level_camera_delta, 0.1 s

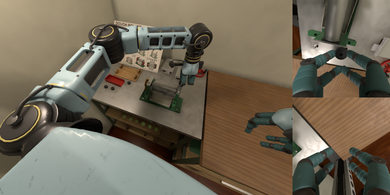R 383 343 80, 0 100 0, 52 0 -86, 32, tips 19 -24 131, 19 24 131, -19 24 131, -19 -25 131. L 204 382 351, 12 99 -2, 15 0 99, 18, tips 19 17 130, 19 -18 131, -19 -5 126, -19 5 126. Base. Head 29 56. Camera 557, 0 83 56, 100 0 0

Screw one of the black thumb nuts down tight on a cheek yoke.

R500500499500500500499t500499500i500500500m500501500r500499499 L494500489500580500485t500481492i500528486m500514492r500486492 B500500500 E500500
